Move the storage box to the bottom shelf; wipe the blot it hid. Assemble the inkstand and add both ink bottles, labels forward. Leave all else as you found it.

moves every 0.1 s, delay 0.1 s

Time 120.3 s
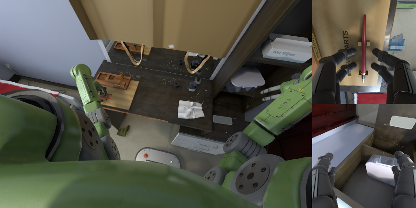C564 R654621319546584530412546508126t518426647i518574647m482574647r482426647e582614256 L407687352500600500478500402034t518525647i518475646m482475646r482525646e442623284

hold
hold
Lt500485500i500509501m500509501r500491501
hold
Li500510501m500510501r500490501
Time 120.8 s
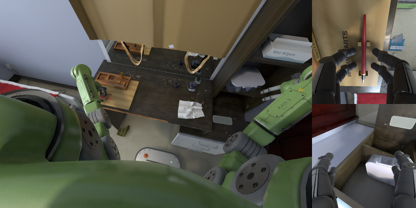C564 R654621319546584530412546508126t518426647i518574647m482574647r482426647e582614256 L407687352500600500478500402023t518518647i518479647m482478647r482521647e442623284

Li500510499m500510499r500490499
Lr500493499
Lt500499500
Lt500498500i500505499m500505499r500496499
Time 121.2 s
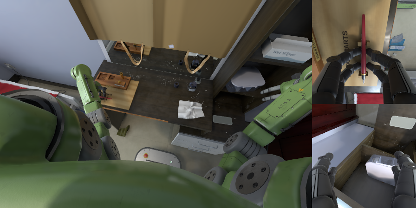C564 R654621319546584530412546508126t518426647i518574647m482574647r482426647e582614256 L407687352500600500478500402007t518511647i518488647m482487647r482512647e442623283

Lt500497499i500507498m500507498r500494498
Lt500496499i500508498m500509498r500491498
Lt501495498i500509497m500511497r500490497
Lt501494497i500510496m500512496r500488496
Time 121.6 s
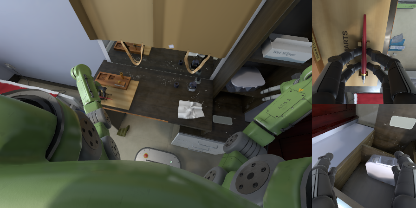C564 R654621319546584530412546508126t518426647i518574647m482574647r482426647e582614256 L407687352500600500478500402006t518511647i518489647m482489647r482512647e442623283

Lt501493496i500510495m500513495r500486494
L500499499
L500493499
L500485500
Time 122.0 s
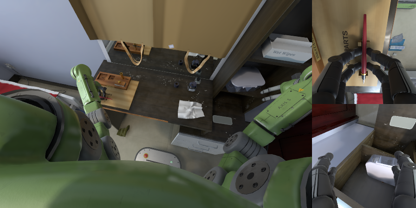C564 R654621319546584530412546508126t518426647i518574647m482574647r482426647e582614256 L407687352500600500478500402004t519510646i518490647m482489648r482511647e442623283

L502472503501497495500
L506463507503494489500
L511466514506490481500
L515474519508487474500
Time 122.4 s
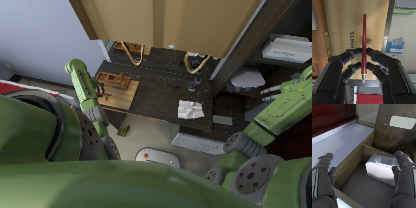C564 R654621319546584530412546508126t518426647i518574647m482574647r482426647e582614256 L408677353507600502482503402004t519510646i518490647m482489648r482511647e441618285

L516478522509485470500
L517480523510484469500
L517480522510484469500
L518480521510484469500
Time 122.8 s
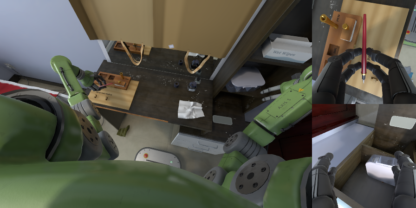C564 R654621319546584530412546508126t518426647i518574647m482574647r482426647e582614256 L417666364548585522511519403004t519510646i518490647m482489648r482511647e432611288

L519480522510484469500
L520481522510483469500
L520482522510483469500
L520482521510484469500
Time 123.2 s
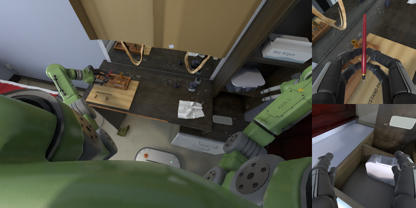C564 R654621319546584530412546508126t518426647i518574647m482574647r482426647e582614256 L425658373569558543539521410004t519510646i518490647m482489648r482511647e430611287

L521482522510484469500
L521483522510484469500
L521489521508486473500
L519496520507489479500
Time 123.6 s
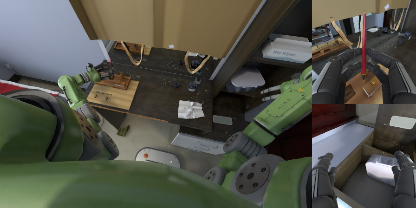C564 R654621319546584530412546508126t518426647i518574647m482574647r482426647e582614256 L434649384573518565565509424004t519510646i518490647m482489648r482511647e433617284

L515503515504493487500
L510508510
L505506505
hold
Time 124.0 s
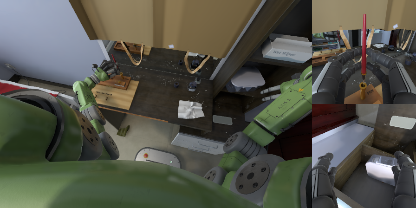C564 R654621319546584530412546508126t518426647i518574647m482574647r482426647e582614256 L440650391568500573573499432004t519510646i518490647m482489648r482511647e437621286

hold
hold
hold
L501503499500499502500
L501507500499499503500
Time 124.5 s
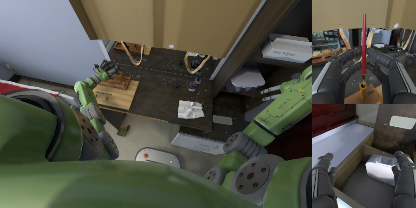C564 R654621319546584530412546508126t518426647i518574647m482574647r482426647e582614256 L440650392568500573573499432004t519510646i518490647m482489648r482511647e437621286

L502512500
L501517499
L500518499
L500516499
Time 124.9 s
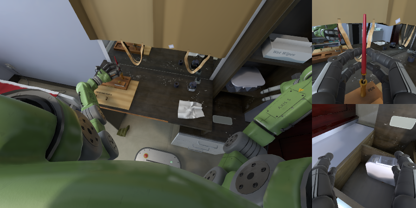C564 R654621319546584530412546508126t518426647i518574647m482574647r482426647e582614256 L441656392567502574574501433004t519510646i518490647m482489648r482511647e436622287

L500513499
L500510499500500501500
L500505499
hold
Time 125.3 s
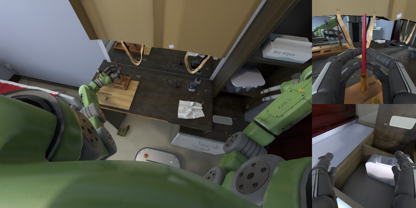C564 R654621319546584530412546508126t518426647i518574647m482574647r482426647e582614256 L441662392567502574574501433004t519510646i518490647m482489648r482511647e435623288

hold
hold
Lt500517500i500491499m500491499r500510500
Lt500514498i500492499m500492499r500508499
Lt500513496i500492498m500492498r500508498
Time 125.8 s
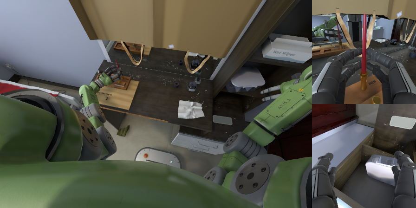C564 R654621319546584530412546508126t518426647i518574647m482574647r482426647e582614256 L440662392567503574574501433007t519512646i518490646m482489647r482512647e435623289

Lt500508500i500488501m500489500r500510500
Lt499502502i500492501r500507500
Lt499500503m500494501
Lt499497502i500498501
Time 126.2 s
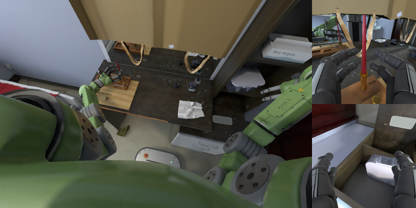C564 R654621319546584530412546508126t518426647i518574647m482574647r482426647e582614256 L440662392567503574574501433034t519527645i518477646m482477646r482523646e435623289

hold
Lt500499500
hold
Lm500501500
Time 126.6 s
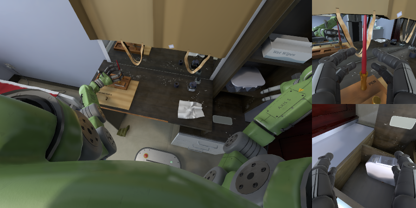C564 R654621319546584530412546508126t518426647i518574647m482574647r482426647e582614256 L440662392567503574574501433033t518524647i518475647m482475647r482525646e435623289

hold
hold
hold
Lt500502500i500498500m500498500r500502500
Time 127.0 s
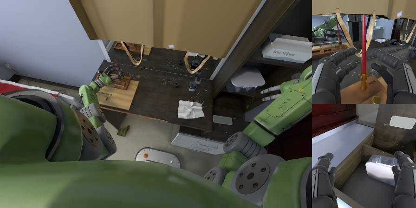C564 R654621319546584530412546508126t518426647i518574647m482574647r482426647e582614256 L440662392567503574574501433033t518524646i518475647m482476647r482525646e435623289

Lt500508500i500493500m500492500r500507500
Lt500513500i500487500m500487500r500513500
Lt500516500i500484500m500483500r500516500
Lt500517500i500482500m500482500r500518500
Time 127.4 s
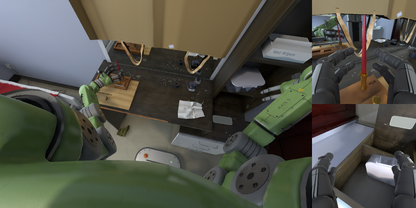C564 R654621319546584530412546508126t518426647i518574647m482574647r482426647e582614256 L440662392567503574574501433046t518532647i518469647m482470647r482531647e435623289

Lt500518500i500481500m500481500r500519500
Lt500516500i500481500m500481500r500519500
Lt500516500i500481500m500481500r500518500
Lt500516500i500483499m500482499r500514500
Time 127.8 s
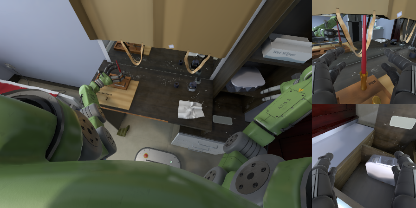C564 R654621319546584530412546508126t518426647i518574647m482574647r482426647e582614256 L440662392567503574574501433090t518553647i518447647m482448647r482553647e435623289

Lt500518499i500482498m500482498r500515499
L499499498t500503500i500505499m500505499r500495499
L495497494t500479500i500512500m500512500r500489500
L491495486t500480500i500513500m500512500r500488500
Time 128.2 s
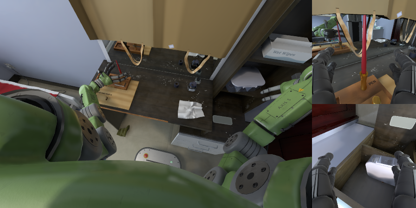C564 R654621319546584530412546508126t518426647i518574647m482574647r482426647e582614256 L440662392567503574574501433126t518572646i518429646m482429646r482568647e435623289

L488492474502502502500i500510500m500509500r500490500
L495490465503504506500i500512500m500511500r500488500
L515490461505508511500i500512500m500512500r500488500
L536491464506511514500t500497500i500512500m500511500r500488500
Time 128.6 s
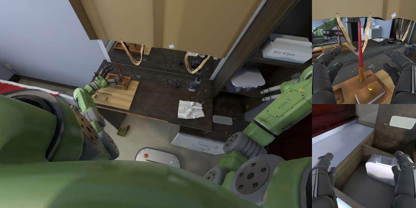C564 R654621319546584530412546508126t518426647i518574647m482574647r482426647e582614256 L437659382569504572572506431089t518552647i518447647m482446647r482552647e436624281

L551493476502513513500t500494500i500512500m500512500r500490500
L558495488498512512500t500492500i500505500m500510500r500495500
L560496498495511510500t500491500i500505500m500505500r500496500
L560497504493509508500t500491500m500503500
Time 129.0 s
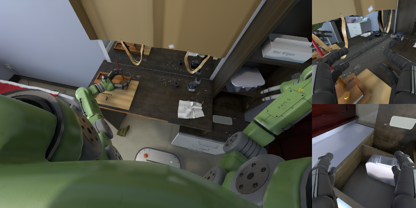C564 R654621319546584530412546508126t518426647i518574647m482574647r482426647e582614256 L456657372578517561558520421071t518547647i518460647m482460647r482540647e447625271

L560498508492507507500t500497500i500511499m500510499r500490499
L560499509491505507500i500501500m500501500r500499500
L560500510490503507500t500498500
L560500511489501507500
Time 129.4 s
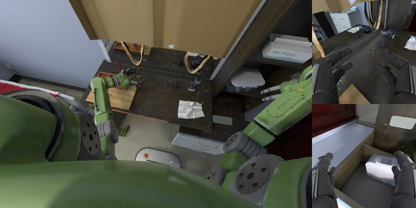C564 R654621319546584530412546508126t518426647i518574647m482574647r482426647e582614256 L482657374581532550547516413058t518540647i518466646m482466646r482534646e454623271

L560500511489499508500i500498500m500498500
L560501510489497508500
Re500501500 L561502508489495508500e518487513
Re500501501 L561503506489493508500e521485514
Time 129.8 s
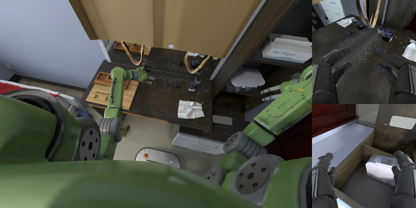C564 R654621319546584530412546508126t518426647i518574647m482574647r482426647e581614256 L507658379576549544546507412059t518538647i518463647m482463647r482537647e459619275

L561503504489491508500
L562504501489488509500
L562505498489485509500
L562505494488482510500
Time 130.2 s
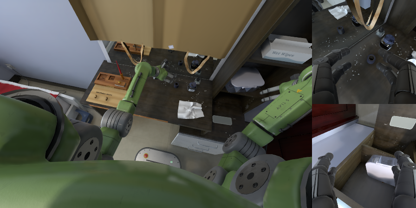C564 R654622319546584530412546508126t518426647i518574647m482574647r482426647e582616256 L532662381563565543557499418059t518537647i518463647m482462647r482537647e469614281

L562506490488479510500e544484517
L560506487490477511500
L552506485491477510500
L543502486493480508500
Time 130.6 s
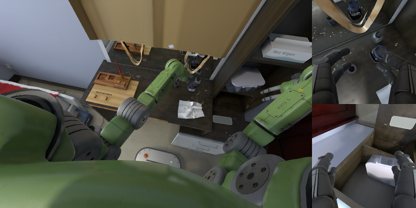C564 R654621319546584530412546508126t518426647i518574647m482574647r482426647e582615256 L558665378539580546579497438059t518537647i518462647m482462647r482537647e487606288

L528502489495485506500
L515500493497491503500
L505500496499496501500
hold
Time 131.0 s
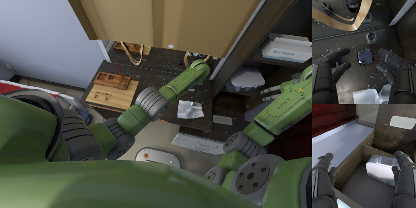C564 R653621319546584530411546508126t518426647i518574647m482574647r482426647e581615256 L570666374521586546591501458059t518537647i518463647m482462647r482537647e502598292

hold
hold
Re501499501 L501506501e502505504
L503513504499500499500
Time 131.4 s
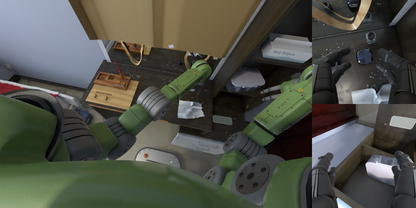C564 R654621319546584530412546508126t518426647i518574647m482574647r482426647e581615256 L571666374520586546591501459059t518537647i518463647m482462647r482537647e503598293

L504520507
L504522509
L503521508
L502515507
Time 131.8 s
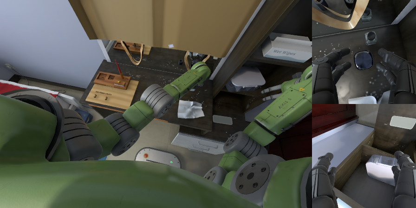C564 R654621319546584530412546508126t518426647i518574647m482574647r482426647e581614256 L573675377521587545591500459059t518537647i518463647m482462647r482537647e507599298

L501507503
hold
hold
hold
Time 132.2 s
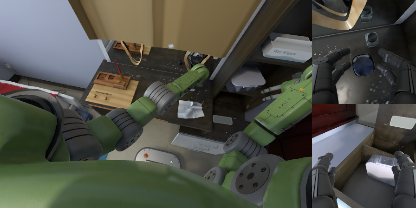C564 R654621319546584530411546508126t518426647i518574647m482574647r482426647e581614256 L574678379521587545591500459059t518537647i518463647m482462647r482537647e508599299

hold
hold
hold
L498499499
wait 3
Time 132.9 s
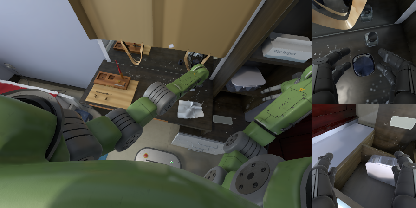C564 R654621319546584530411546508126t518426647i518574647m482574647r482426647e581614256 L574678379521587545591500459059t518537647i518463647m482462647r482537647e508599299

Lt500481500i500512501m500513500r500487500
Lt500480501i500511502
Lt500480500i500511501
Lt500489500i500513500m500506500
Li500514499m500510499r500491499
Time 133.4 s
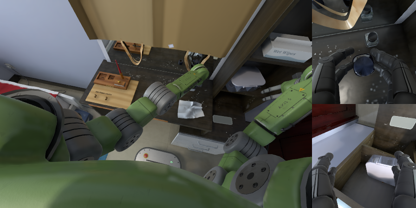C564 R654621319546584530411546508126t518426647i518574647m482574647r482426647e581614256 L574678379521587545591500459030t518518647i518472648m482471647r482529647e508599299

Lm500513497r500487497
Li500507499m500517496r500484496
Lm500518495r500482495
Lm500518495r500482495
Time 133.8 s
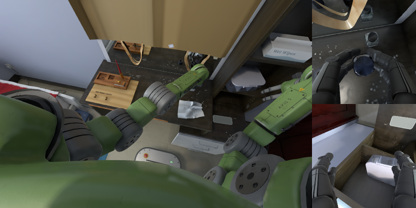C564 R654621319546584530411546508126t518426647i518574647m482574647r482426647e581614256 L574678379521587545591500459011t518513647i518485647m482472647r482528647e508599299

Lm500518495
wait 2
L498492499e498503499
L496485499e494506497
L487475501e486512493
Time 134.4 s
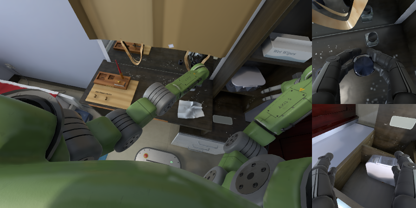C564 R654621319546584530411546508126t518426647i518574647m482574647r482426647e581614256 L573675379521587545591500459010t518513647i518487647m482472647r482528647e506601298

L474468503e479514492
Re500500501 L460466504e472510491
L450467505
L445470506
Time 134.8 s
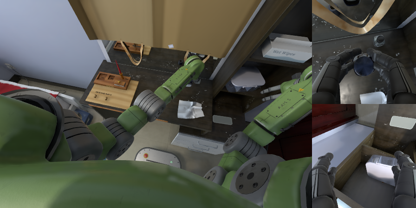C564 R654622319546584530411546508126t518426647i518574647m482574647r482426647e581615256 L558663380521586545591499459010t518513647i518487647m482472647r482528647e495607293

L445470507501499500500
L445469507
L445470506
L445470506
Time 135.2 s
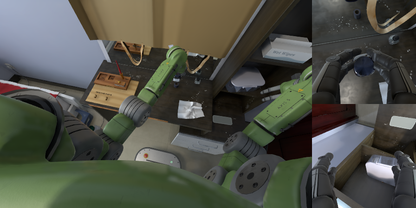C564 R654622319546584530411546508126t518426647i518574647m482574647r482426647e582615256 L536651383521586547591500459010t518513647i518487647m482472647r482528647e482607289

L445470507
L444470507500500500500
L444471507
L443473506e481498501
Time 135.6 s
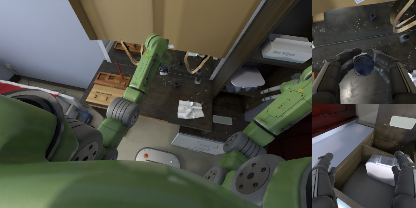C564 R654622319546584530411546508126t518426647i518574647m482574647r482426647e582615256 L516640386522586547591499459010t518513647i518487647m482472647r482528647e475606287

Re501501502 L443473506500499500500e482503506
Re501499501 L443475506e482502508
L442474507501500500500
L442477506
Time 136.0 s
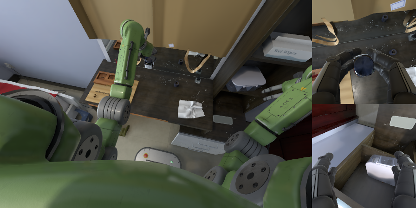C564 R654620319546584530411546508126t518426647i518574647m482574647r482426647e582614256 L489626389522585548591499459010t518513647i518487647m482472647r482528647e465603289

L441480506500500499500
L440482506
L440485506
L440489506500500500500
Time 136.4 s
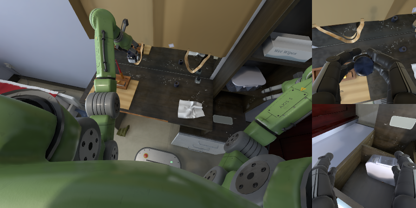C564 R654620319546584530411546508126t518426647i518574647m482574647r482426647e582614256 L467619392523585548591498459010t518513647i518487647m482472647r482528647e458600291

L440493506
L439498506
L440504506500500500500
L442513506500501500500
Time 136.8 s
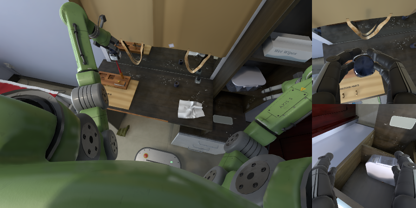C564 R654620319546584530412546508126t518426647i518574647m482574647r482426647e582614256 L441618395524585547591497459010t518513647i518487647m482472647r482528647e448595296

L445521506
L449530505500500501500
L454538504500500502500
L462545503499500502500
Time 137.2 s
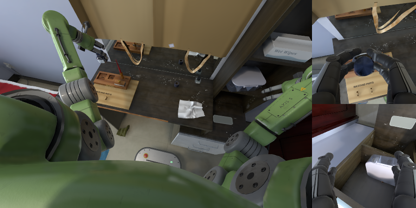C564 R654620319546584530412546508126t518426647i518574647m482574647r482426647e582614256 L419629397525585546590497457010t518513647i518487647m482472647r482528647e437595301

L469549503
L474553503500501502500
L479554502500501502500
L486548501500500502500
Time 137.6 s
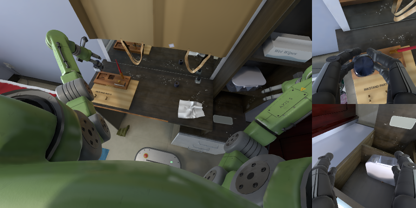C564 R654620319546584530412546508126t518426647i518574647m482574647r482426647e582614256 L405650399524586545590498456010t518513647i518487647m482472647r482528647e429599304

L492539500
L497527499500500502500
L500518499
L501507499
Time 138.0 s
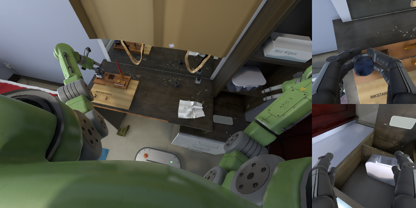C564 R654620319546584530412546508126t518426647i518574647m482574647r482426647e582614256 L401666399523587544590499456010t518513647i518487647m482472647r482528647e427604306

hold
hold
L501499499
hold
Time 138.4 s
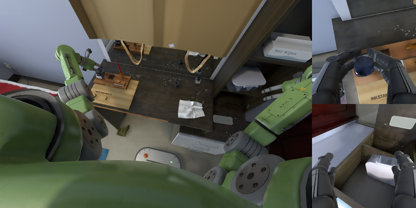C564 R654620319546584530412546508126t518426647i518574647m482574647r482426647e582614256 L401667399523587544590499456010t518513647i518487647m482472647r482528647e427605305

hold
hold
L501498499501502500500
L501498498502504499500
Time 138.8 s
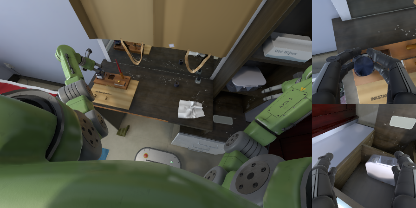C564 R654620319546584530412546508126t518426647i518574647m482574647r482426647e582614256 L401667399523587544590499456010t518513647i518487647m482472647r482528647e427605305

L501499498502505499500
L501501498502505499500
L501504498502504499500
L500507498
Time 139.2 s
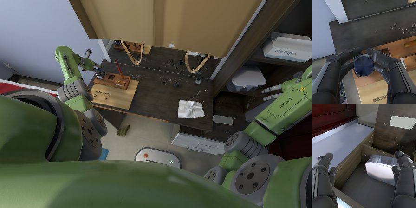C564 R654620319546584530412546508126t518426647i518574647m482574647r482426647e582614256 L402668399527585545586499449010t518513647i518487647m482472647r482528647e426605306

L500508499
L500507499
L501504498
hold
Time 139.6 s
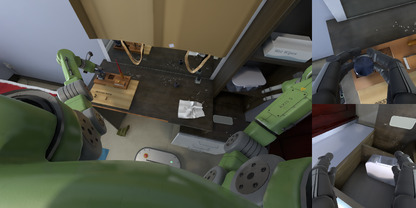C564 R654620319546584530412546508126t518426647i518574647m482574647r482426647e582614256 L402672399528585545586499448010t518513647i518487647m482472647r482528647e425606306

hold
Lt500507499i500490499m500493500r500507500
Lt500518500i500489500m500487500r500513500
Lt500519500i500489500m500485500r500515500
